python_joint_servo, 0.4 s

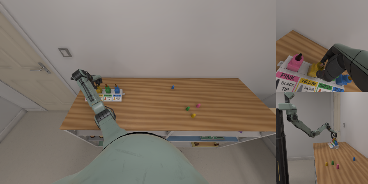R joints -43 45 70 -27 -90 44, 674 437 123, -1 1 -100, 99 -14 -1, 17, tips 19 31 149, 20 79 150, 9 54 76, -14 52 68. Torso joints 663. Base. Head 5 50. Camera 106 6 758, 64 5 -77, 8 -100 0
arm.servo_j([-0.743, 0.794, 1.226, -0.476, -1.575, 0.774])
arm.gripper.move(0.017)
arm.move_thumb(0.019, 0.031, 0.149)
arm.move_index(0.020, 0.079, 0.150)
arm.move_middle(0.009, 0.054, 0.076)
arm.move_ring(-0.014, 0.052, 0.068)
torso.move(0.663)
base.move(0.000, 0.000, 0.000)
head.move(0.080, 0.879)

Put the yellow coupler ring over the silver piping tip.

arm.servo_j([-0.798, 0.954, 0.902, -0.646, -1.722, 1.292])
arm.gripper.move(0.002)
arm.move_thumb(0.021, 0.041, 0.147)
arm.move_index(0.022, 0.071, 0.148)
arm.move_ring(-0.013, 0.052, 0.068)
head.move(0.082, 0.880)
